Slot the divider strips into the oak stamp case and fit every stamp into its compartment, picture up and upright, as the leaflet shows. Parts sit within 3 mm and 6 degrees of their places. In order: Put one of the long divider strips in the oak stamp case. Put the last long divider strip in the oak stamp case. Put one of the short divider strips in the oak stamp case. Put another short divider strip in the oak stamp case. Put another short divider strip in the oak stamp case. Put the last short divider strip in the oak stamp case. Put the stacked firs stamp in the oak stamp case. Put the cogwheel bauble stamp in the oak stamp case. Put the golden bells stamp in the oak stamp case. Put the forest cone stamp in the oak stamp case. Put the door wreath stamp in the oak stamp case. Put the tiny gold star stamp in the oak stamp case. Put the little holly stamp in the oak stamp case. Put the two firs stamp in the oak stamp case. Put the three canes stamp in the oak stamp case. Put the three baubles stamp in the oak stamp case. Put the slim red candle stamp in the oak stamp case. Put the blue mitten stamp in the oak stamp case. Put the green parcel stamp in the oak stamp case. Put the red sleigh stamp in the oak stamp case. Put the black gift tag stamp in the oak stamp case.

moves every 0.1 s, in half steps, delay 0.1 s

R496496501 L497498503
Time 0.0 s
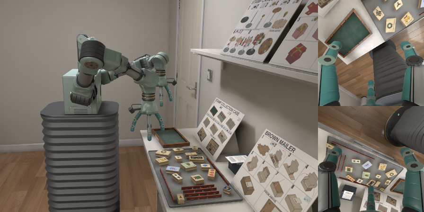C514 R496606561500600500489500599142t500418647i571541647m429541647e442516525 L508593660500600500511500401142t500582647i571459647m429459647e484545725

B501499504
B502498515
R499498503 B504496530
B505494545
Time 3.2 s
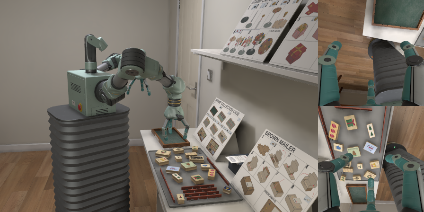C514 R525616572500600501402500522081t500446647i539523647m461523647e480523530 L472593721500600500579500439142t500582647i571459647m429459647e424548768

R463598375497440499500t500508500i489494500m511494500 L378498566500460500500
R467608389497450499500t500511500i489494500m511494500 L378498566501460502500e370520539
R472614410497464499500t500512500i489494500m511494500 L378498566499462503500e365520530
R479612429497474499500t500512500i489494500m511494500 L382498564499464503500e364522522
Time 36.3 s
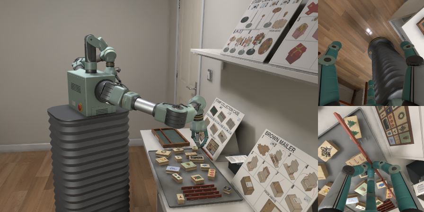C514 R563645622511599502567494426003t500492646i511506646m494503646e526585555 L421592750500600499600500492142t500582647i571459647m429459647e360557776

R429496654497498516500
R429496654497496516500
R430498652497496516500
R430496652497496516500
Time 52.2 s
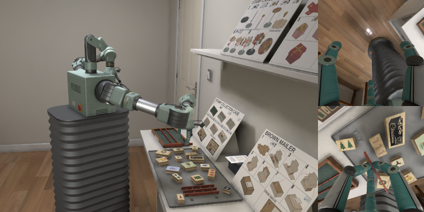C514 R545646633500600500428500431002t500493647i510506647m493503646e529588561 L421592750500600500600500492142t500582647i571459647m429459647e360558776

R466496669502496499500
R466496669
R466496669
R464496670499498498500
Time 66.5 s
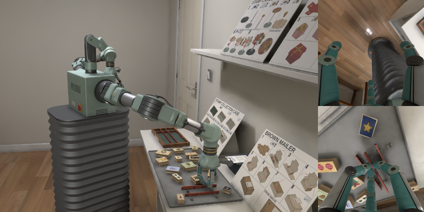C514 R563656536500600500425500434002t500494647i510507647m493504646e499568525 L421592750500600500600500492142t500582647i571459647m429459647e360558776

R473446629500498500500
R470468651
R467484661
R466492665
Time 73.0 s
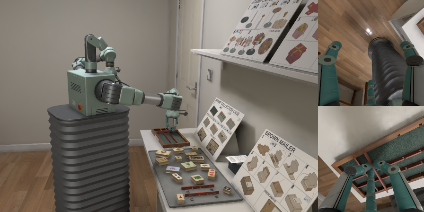C514 R531655713501600496434498424002t500494647i510507647m493504646e526591644 L421592750500600499600500492142t500582647i571459647m429459647e360557776

R499502498
R499504496
R499508496
R499508496
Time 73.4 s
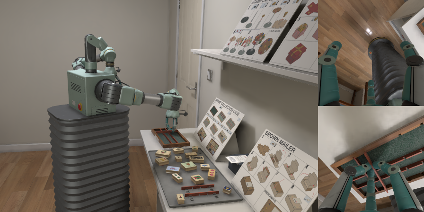C514 R531656713501600495435497424002t500494647i510507647m493504646e526591645 L421593750500600499600500492142t500582647i571459647m429459647e360557776

R499510498
R499510498
R499510498
R499510496
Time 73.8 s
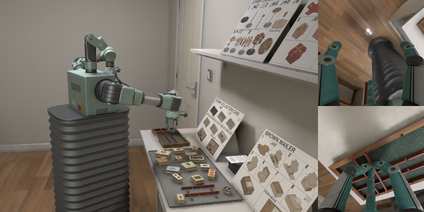C514 R531658713501600496435497424002t500494647i510507647m493504646e526592645 L421593750500600499600500492142t500582647i571459647m429459647e360557776

R499508496
hold
hold
hold
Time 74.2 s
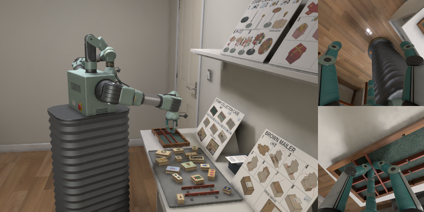C514 R531659713501600496435497424002t500494647i510507647m493504646e525593645 L420592750500600499600500492142t500582647i571459647m429459647e360557776

hold
Rt500506497i492494495m507496496
R499500496t500502499i496497498m503498498
Rt500499500i501500500m499500500
Rt500498500i502501500m498501500
R499496498t500497500i503502500m497502500
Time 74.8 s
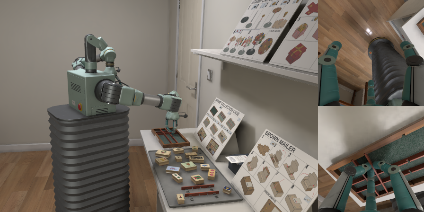C514 R531659713501600496435497424003t500494647i511507647m492504647e525593645 L420592750500600499600500492142t500582647i571459647m429459647e360557776

R499492498t500496500i503502500m496503500
R499486498t500492500i504502499m495504500
R497480497t500494500i501500499m494504501
R499482496t500497500i499498500m495503501
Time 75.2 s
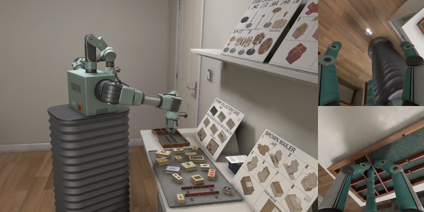C514 R531659713501600496435497424011t500489647i514509647m490506646e525592645 L421593750500600499600500492142t500582647i571459647m429459647e360557776

Ri498498500m499500501
Rm501499500
hold
hold
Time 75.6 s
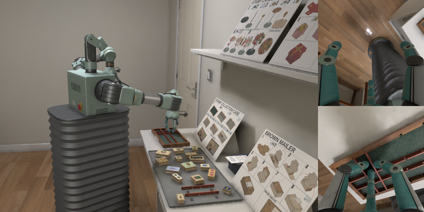C514 R531657713501600496435497424015t500485647i513508647m486508647e526591645 L420592750500600499600500492142t500582647i571459647m429459647e360557776

R499482496t500497500i502501500m498501500
R499466490
R501448466500506500500t500498500e521480468
R505442433500512500500e535482440
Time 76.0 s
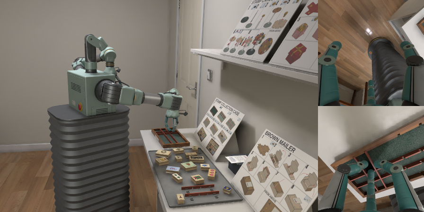C514 R530654712501600496435497424018t500483647i514508647m485508647e526590645 L421593750500600499600500492142t500582647i571459647m429459647e360557776

R508450392500524500500
R512464359500532500500
R514478337500540500500
R513490329500546500500
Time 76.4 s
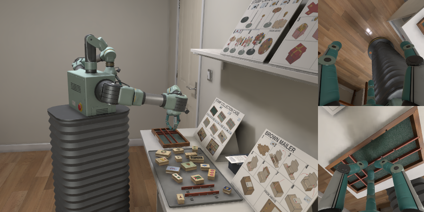C514 R532647696501600496426498433019t500483647i515509647m485509647e533588631 L421592750500600499600500492142t500582647i571459647m429459647e360557776

R512496327498552501500
R512498327498556501500
R514498327498560501500
R514498325500564500500
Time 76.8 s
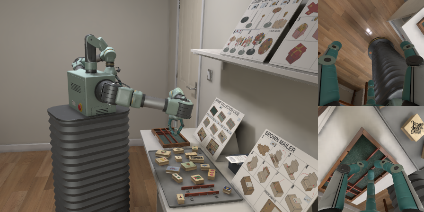C514 R534646669500600496410498457019t500483647i515509647m485509647e538589605 L421592750500600499600500492142t500582647i571459647m429459647e359557776

R514498325500566500500
R514498325500568500500
R514498327500568500500
R512498327499570498500
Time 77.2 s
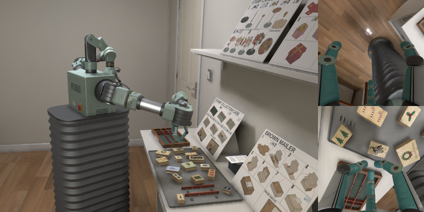C514 R537646642499600497400499492019t500483647i515509647m485509647e534590577 L421592750500600499600500492142t500582647i571459647m429459647e359558776

R512498327499572498500
R512498327499572498500
R512498327499572498500
R512498327499572498500
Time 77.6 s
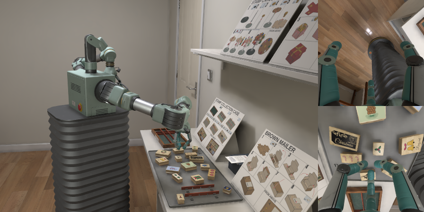C514 R539647615498600497405499531019t500483647i515509647m485509647e523586551 L421592750500600499600500492142t500582647i571459647m429459647e360558776

R512496327499570498500
R515496329501570497500
R513496329501568497500
R513496329501566497500
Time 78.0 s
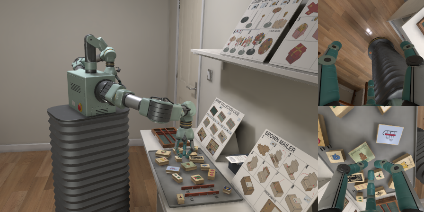C514 R541647588498600498423500564019t500483647i515509647m485509647e508573532 L421592750500600499600500492142t500582647i571459647m429459647e360557776

R512496327501562497500
R512496327501560497500
R512496327501556497500
R513498329501552497500e443468475
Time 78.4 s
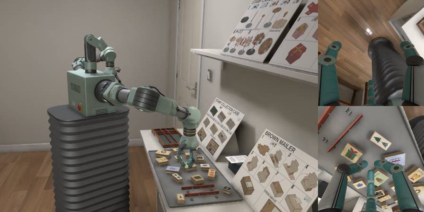C514 R543647560499600500450500586019t500483647i515509647m485509647e494559523 L421592750500600499600500492142t500582647i571459647m429459647e360557776

R512502338499544498500
R510508351499536498500
R508518377499528498500
R505524401499522498500
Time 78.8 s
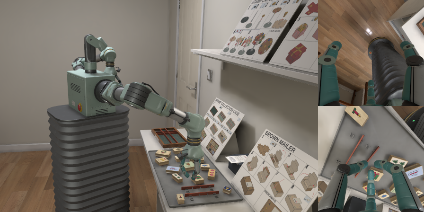C514 R545648535499600500472500596019t500483647i515509647m485509647e487555519 L421592750500600499600500492142t500582647i571459647m429459647e360557776

R504530435
R502530461
R499522484
R497510492
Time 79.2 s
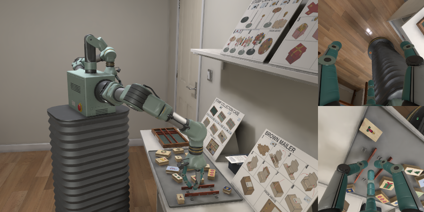C514 R547653525500600500479500598019t500483647i515509647m485509647e487556519 L421592750500600499600500492142t500582647i571459647m429459647e360557776

hold
hold
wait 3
R497496503
R497496505
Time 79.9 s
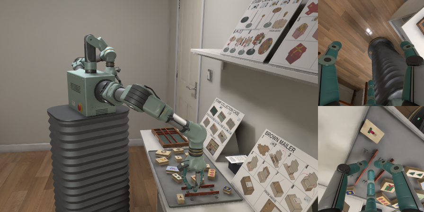C514 R546654524500600500480500598019t500483647i515509647m485509647e487557519 L421592750500600499600500492142t500582647i571459647m429459647e360557776

hold
hold
R496498501
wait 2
R497504499
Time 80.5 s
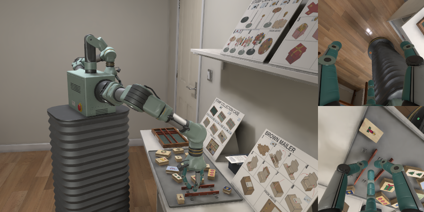C514 R546654525500600500479500598019t500483647i515509647m485509647e487557519 L421592750500600499600500492142t500582647i571459647m429459647e360557776

R497512499
R498522501
R498528501
R498530501
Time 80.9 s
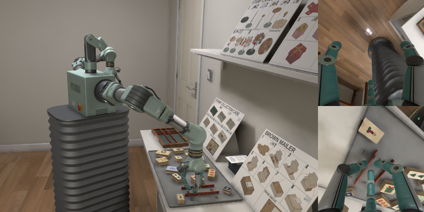C514 R546656525500600500479500598019t500483647i515509647m485509647e488557519 L421592750500600499600500492142t500582647i571459647m429459647e360557776

R498526501
R497516499
hold
hold
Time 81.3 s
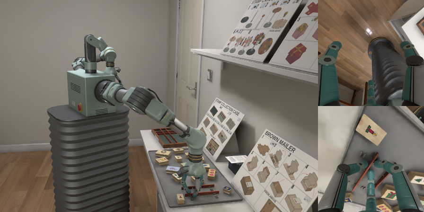C514 R546660525500600500480500598019t500483647i515509647m485509647e490559520 L421592750500600499600500492142t500582647i571459647m429459647e360557776

hold
Rt500504500i496498500m504498500
Rt500505500i495497500m505497500
Rt500505500
R498498501t500505500i495497500m505497500
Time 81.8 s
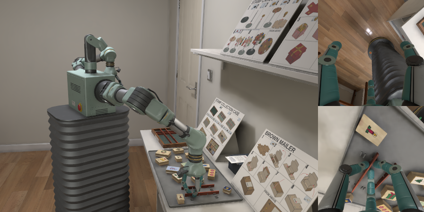C514 R546661525500600500480500598012t500487647i512507647m488507647e490560520 L421592750500600499600500492142t500582647i571459647m429459647e360557776

Rt500505500i495496500m505497500
Rt500500499i494496499m501499499
Rt500499499i493495499
Rt500506498i494496496m505496497
